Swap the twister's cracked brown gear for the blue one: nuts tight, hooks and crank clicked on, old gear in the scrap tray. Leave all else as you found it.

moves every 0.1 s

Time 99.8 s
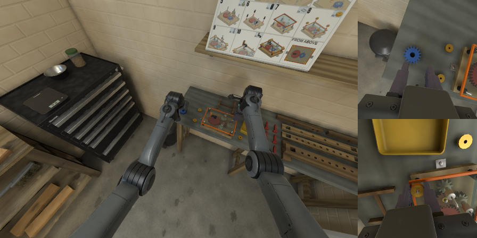C556 R595664361500600500469500405026e575613273 L507655374522587545595491471035e465620265 E500556

R501500500500442500500
R501500500500443500500
R501500500500443500500
R501500500500442500500
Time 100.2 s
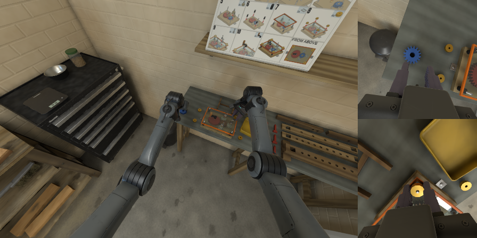C556 R595664361500600500553500415026e577614272 L507655374522587545595491471035e465620265 E500556

R501500501500442500500
R501499501500442500500e510486505
R501499501500442500500
R501499501500442500500
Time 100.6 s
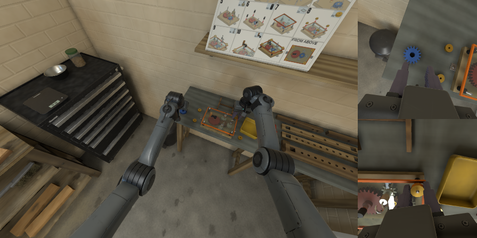C556 R595665361500600500599500488026e581609274 L507655374522587545595491471035e465620265 E500556

R501499501500442500500
R501499501500442500500
R501499501500442500500
R500499501500442500500
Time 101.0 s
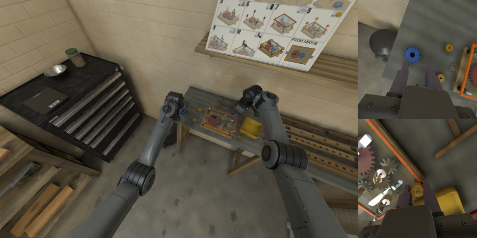C556 R595664361500600500572500569026e585600277 L507655374522587545595491471035e465620265 E500556

R500499501500443500500
R500499501500443500500
R500499500500442500500
R500499500500442500500e500497501
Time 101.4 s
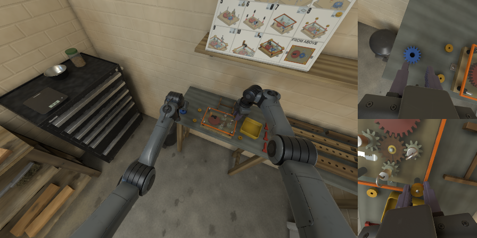C556 R595664361500600500493500600026e586593279 L507655374522587545595491471035e465620265 E500556

R500499500500442500500
R500499500500442500500e500501500
R500499500500442500500
R500499500499442500500e500502499
